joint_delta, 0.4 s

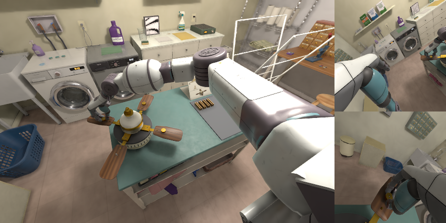R joints 99 23 -103 82 89 -37 -5, 760 99 119, 1 0 -100, 44 90 1, 12, tips 20 41 152, 34 76 155, 8 70 153. L joints 13 84 46 125 89 -98 31, 455 477 558, 0 0 -100, -100 0 0, 119, tips 21 14 152, 30 -130 154, 6 -130 154. Torso joints 530. Base. Head -25 46. Camera 150 -35 687, 63 -29 -72, -42 -91 0

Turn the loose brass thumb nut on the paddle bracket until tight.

R523498466545323495797488t506525491i497483494m500492496 L500499500500500499499500 B500500500 E500500
